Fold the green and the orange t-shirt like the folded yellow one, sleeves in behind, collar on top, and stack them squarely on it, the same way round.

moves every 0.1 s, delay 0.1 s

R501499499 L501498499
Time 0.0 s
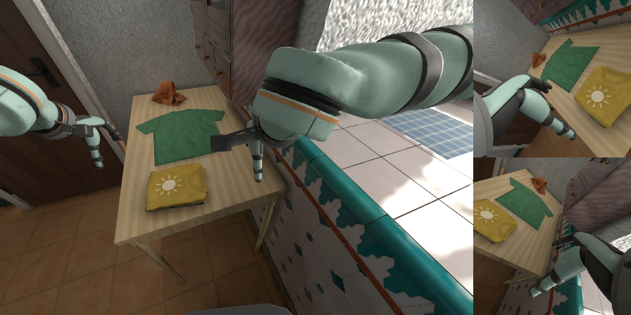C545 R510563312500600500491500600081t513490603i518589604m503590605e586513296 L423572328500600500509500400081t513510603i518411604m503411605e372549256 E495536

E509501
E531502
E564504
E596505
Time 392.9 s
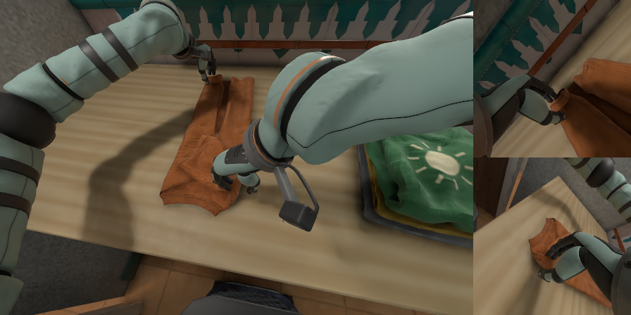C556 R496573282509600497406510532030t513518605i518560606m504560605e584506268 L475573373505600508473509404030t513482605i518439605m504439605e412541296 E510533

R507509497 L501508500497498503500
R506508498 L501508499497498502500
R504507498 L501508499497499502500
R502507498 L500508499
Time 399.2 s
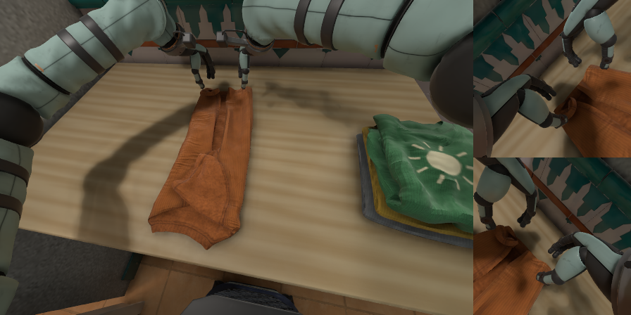C556 R499571362483598494494505600042t513512604i518567606m504567605e552522281 L473571365513598488464493407042t513488604i518434606m503433605e409539294 E510533

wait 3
R501498497
hold
hold
R501503498 L500502499
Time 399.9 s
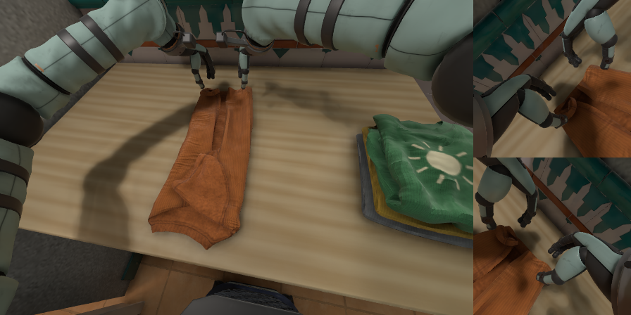C556 R499571362483598494494505600042t513512604i518567606m504567605e553522281 L473571365513598488464493407042t513488604i518434606m503433605e409539294 E510533

R501507497 L500506499
R502509497 L500509499
R502510497 L499510500500500500500
R502511497 L499510500
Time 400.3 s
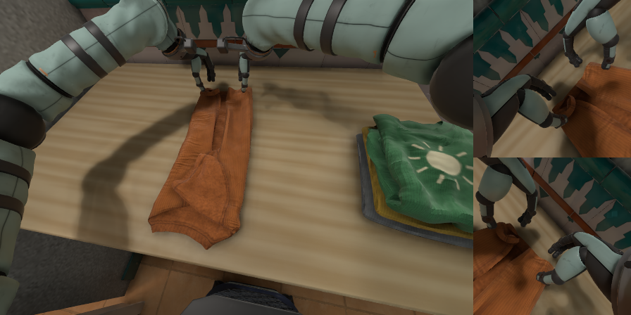C556 R499574362483598494494505600042t513512604i518567606m504567605e553523281 L473574365513598488464493407042t513488604i518434606m503433605e409540294 E510533

R502510498 L500510500
R502509498 L500509499
R502507497 L500507499
R501503497 L500503499
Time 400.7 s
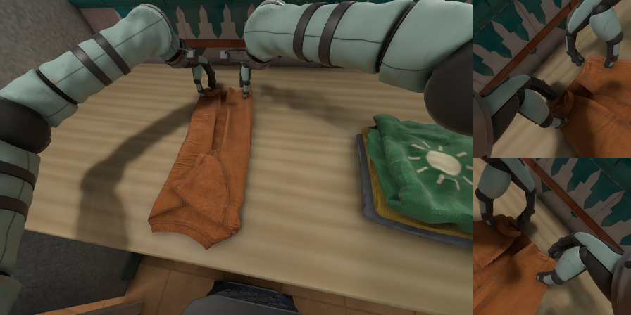C556 R500579362483598494494505600042t513512604i518567606m504567605e554525281 L473579365513598487464493407042t513488604i518434606m503433605e408543294 E510533

R501500498
hold
hold
R501498497t500503500i500497500m500497500 L500499498t500498500i500503500m500502500
R501498496t500505500i500495500m500495500 L500498497t500495500i500505500m500505500
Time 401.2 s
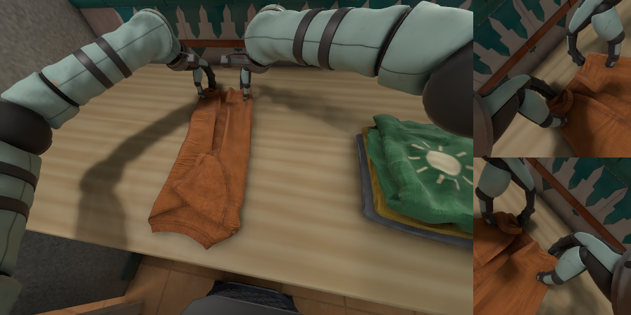C556 R500581362483598494494505600042t513512604i518567606m504567605e554525282 L472580366514598488464493407042t513488604i518434606m503433605e408544294 E510533

R501498496i500495500m500495500 L500498496i500506500
R501499495t500505500i500494500m500495500 L500498496t500496500i500506500m500505500
R501499495t500504500i500494500m500495500 L499498496t500496500i500506500m500505500
R501498496t500504500i500494500m500495500 Lt500496500i500506500m500505500
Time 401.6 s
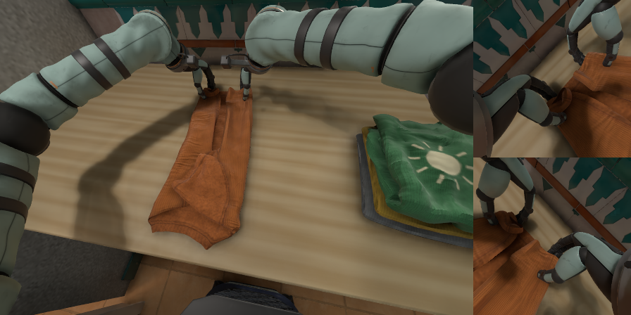C556 R500580361483598494494505600034t513516605i518562606m504562605e555525281 L472581365513598488464493407034t513484604i518439606m503437605e408544294 E510533

R501498496t500504500i500494500m500495500 L500498497t500496500i500506500m500505500
R501498496t500504500i500494500m500495500e497499500 L500498496t500496500i500506500m500505500
R501498496t500505500i500494500m500495500e497499500 L500498496t500496500i500507499m500505500
R501498495t499505500i500494500m500495500e499502501 L500498496t500496500i500507499m500505500
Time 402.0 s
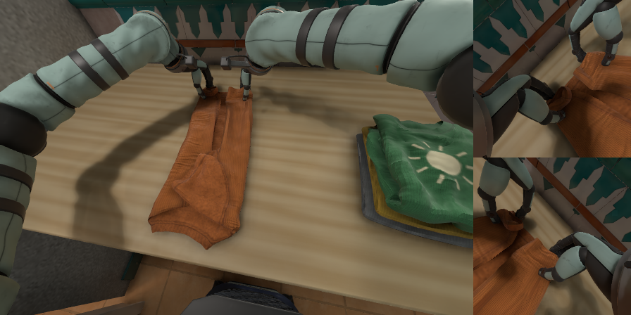C556 R500580360483598494494505600022t513520605i518554606m504556605e556523281 L472580364513598488464493407022t513480604i518446606m504444605e406543293 E510533

R501498495t499505500i500493500m500494500 L500498496t500496500i500506500m500505500
R501499496t500505500i500493500m500494500 L500498496t500496500i500505500m500505500
R501499496t500505500i500493500m500494500 L499499497t500495500i500505500m500505500
R501499496t500506500i500492499m500494500 L499499497t500495500i500506499m500505500
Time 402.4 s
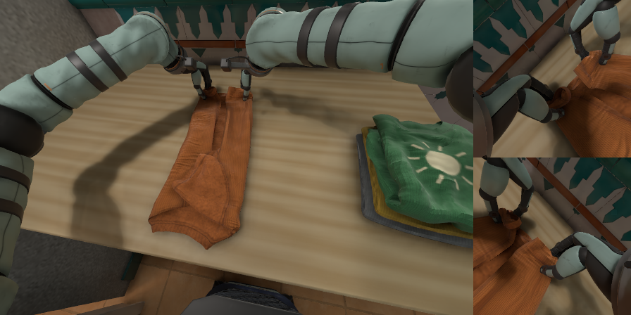C556 R500581359483598494494505600010t513526605i518547606m504549606e556522281 L471580363513598488464493407012t513476605i518453606m504450605e406543293 E510533

Rt500506500i500492498m500494500 Lt500495500i500506499m500505500
Rt500507499m500494499 Lt500494500i500506499m500505500
Rt500503499m500493499 Lt500493500m500506500
R501499498t500512497i499493498m500495498 Lm500506499
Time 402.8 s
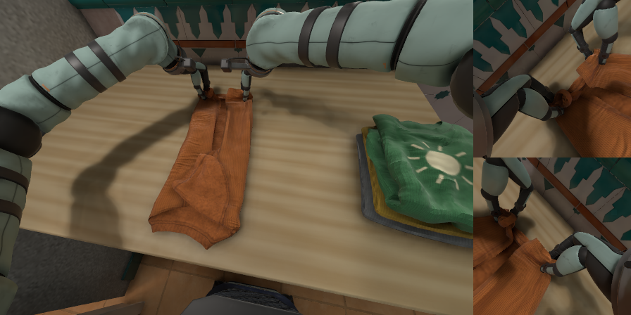C556 R500581358483598494494505600004t513527606i518543606m504545607e557522281 L471581362514598488464493407005t513473605i518457606m503454606e405543292 E510533

Rt502524491i498486494m501492495 Lt500496499i499502499m500507499
Rt504535484i497479489m501489493 Lt501482494i498511496m500506497
Rt504537481i497477487m501488492 Lt502470487i497518491m501509494
Lt504461480i496523486m501511492
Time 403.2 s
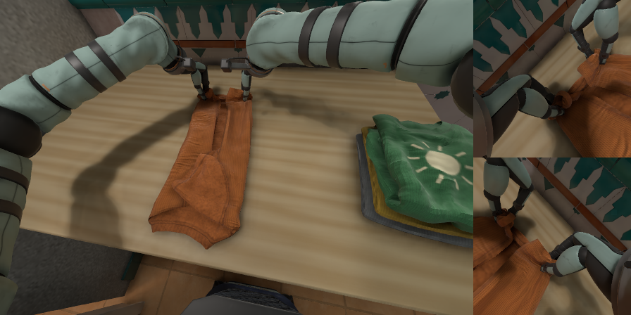C556 R500581358483598494494505600002t513528605i517542605m504543606e557521281 L471581362513598488464493407002t513474606i518459605m503458606e405543293 E510533

hold
Lt504463481i496524486
hold
hold
R500493496501500500500 L500493496501500499500
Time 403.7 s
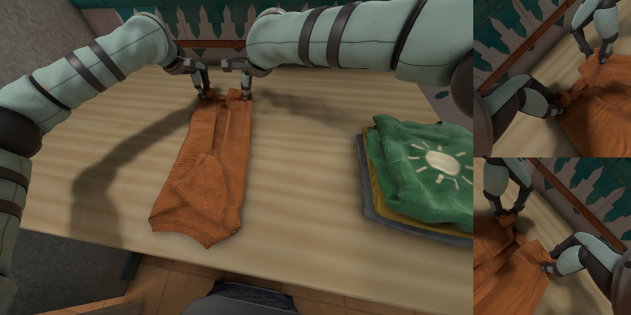C556 R500581358483598494494505600001t513529605i518542605m502543606e557522281 L471581362513598487464493407000t514471605i518458606m505459605e405543293 E510533

R499486493502500500500 L500486493502500499500
R499482490503500500500 L500482491503500499500
R500480489 L499479489503500499500
R500479487502500500500 L499478487503500499500
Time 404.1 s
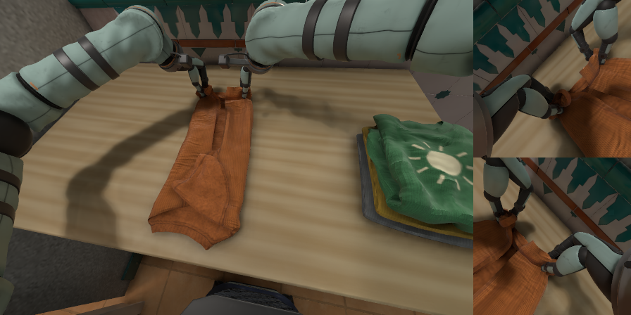C556 R500576356483598496494503600001t513529605i518542605m502543606e558517279 L471576360515598490464496407000t514471605i518457606m505459605e403541291 E510533

R499479486503500501500 L499479487504500499500
R499479485504500501500 L499479486504500499500
R499478484504499501500 L499478484504499499500
R499477482504499501500 L498477482504499499500
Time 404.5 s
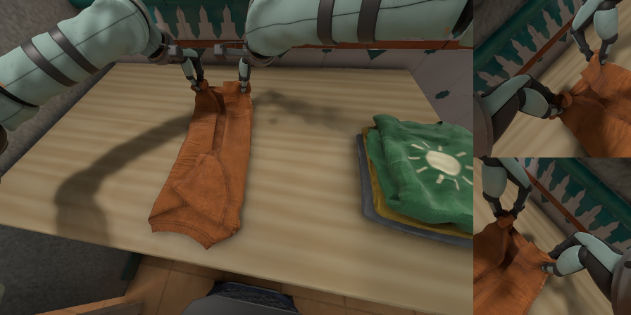C556 R499568351482598501495498600001t513529605i518542605m502543606e562509276 L470568355516599496464502407000t514471605i518457606m505459605e398538288 E510533

R499478481504499501500e505481489 L498478481505499499500
R499479480505499501500e505482489 L498479481505499499500
R498480480505499501500e506484489 L498480480504499499500
R498482480504499501500 L499481480504499500500
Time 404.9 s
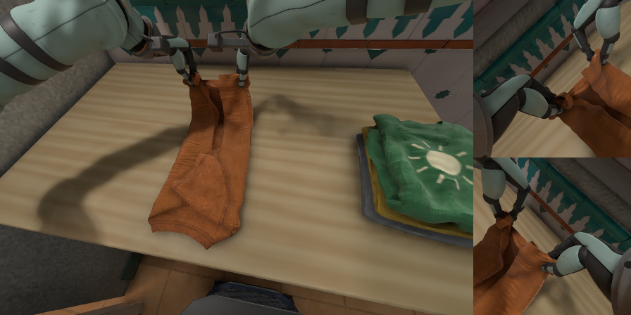C556 R498558343481598508493491599001t513529605i518542605m502543606e565499270 L469559348518598504466510406000t514471605i518457606m505459605e393533283 E510533

R499483479504499501500 L499482479504499500500
R499484479504498501500 L498484479504499500500
R498484480504498501500 L498485480504499500500
R498487480503499501500e508495494 L499486481504499500500
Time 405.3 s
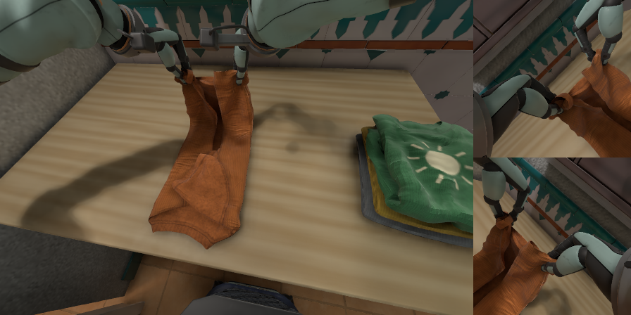C556 R497552335479597514492484598001t513529605i518542605m502543606e568492265 L468552339518598510468516407000t514471605i518457606m505459605e388529278 E510533

R499488481503499501500e511500497 L499488481503499500500
R500489483503499501500e512504500 L498489483503499500500
R499491485503499501500e511506502 L499491485503499500500
R500494490e506505502 L500494491
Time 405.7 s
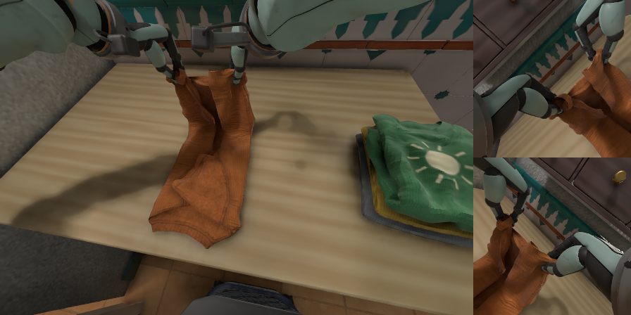C556 R496547328477596519490479597001t513529605i518542605m502543606e573491262 L467547332518597516469521407000t514471605i518457606m505458605e385526274 E510533

L500497496
hold
hold
hold
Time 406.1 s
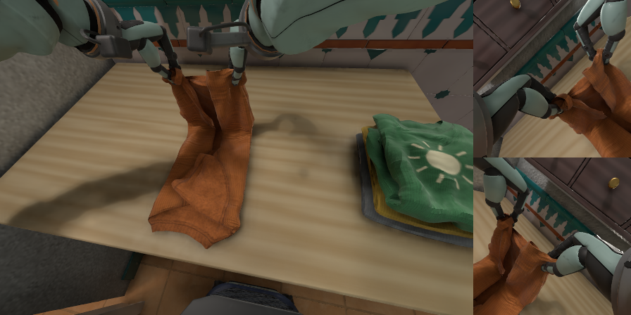C556 R496545325477595520490477597001t513529605i518542605m502543606e574491262 L467546330518597518470523407000t514471605i518457606m505458605e384525272 E510533

hold
L501498499
hold
R500500499 L501499499
hold
R501499499e499500503 L501499499e501497500
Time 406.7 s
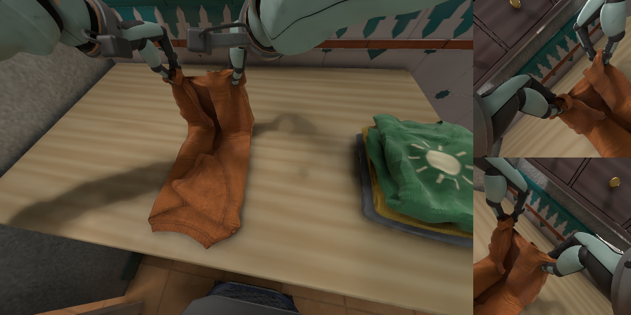C556 R496546326477595520490478597001t513529605i518542605m502543606e574491262 L467546330518597518470522407000t514471605i518457606m505458605e384525272 E510533

Re498497502 Le500495499
Re497496502 Le500494499
R501501499e497498503 Le501495499
R501500500e497496503 L501500500e501493499
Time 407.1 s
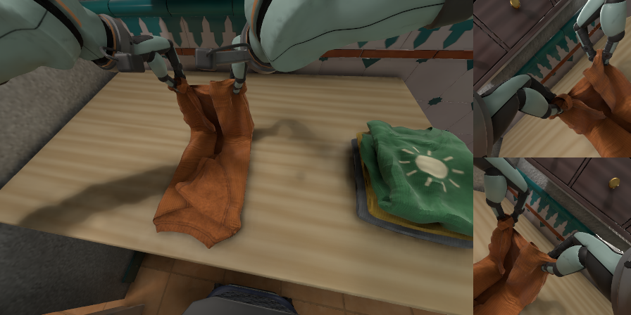C555 R496550328477595520490477597001t513529605i518542605m502543606e574494265 L467550332518597518470523407000t514471605i518457606m505458605e384528274 E510533

Re497495503 Le501492498
Re496493502 Le501490498
R501500498e495493502 L500500498e501490498
Re495493502 Le501490498
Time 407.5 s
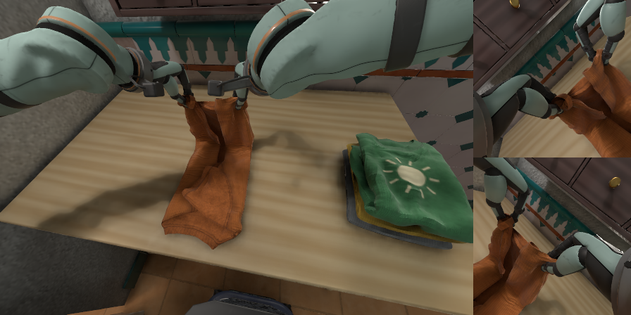C553 R497558333477595520490477597001t513529605i518542605m502543606e574498269 L468558337518597518469523408000t514471605i518457606m505458605e385531277 E510533

Re495493502 Le502489498
Re495493502 Le502488498
Re495493502 Le503489498
Re494493502 Le503489497
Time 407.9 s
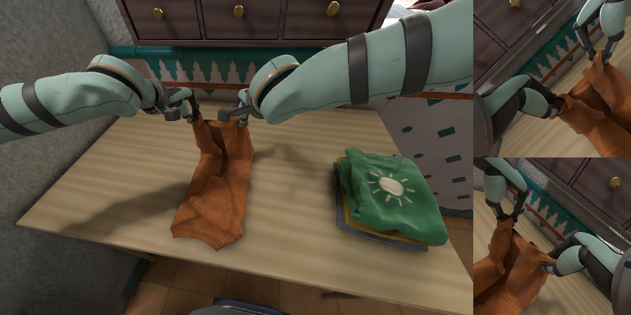C550 R499569339477595520491478597001t513529605i518542605m502543606e573505274 L470569343518597517469522408000t514471605i518457606m505458605e386536282 E510533

Re494493501 Le503488497
Re494495501 Le504489498
Re495496501 Le504491498
Re495496500 Le504491497
